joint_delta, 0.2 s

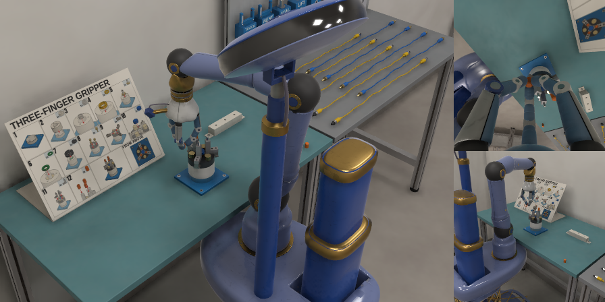R joints -21 -16 -6 113 -1 82 75, 321 67 178, 1 1 -100, 52 -86 -1, 8, tips 0 -13 147, 10 6 147, -11 6 147. Torso joints 390. Base. Camera -679 967 1170, 54 -58 -61, -73 -68 1

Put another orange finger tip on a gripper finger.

R525480459495479528439492t500505498i493496496m507496497 B500500500
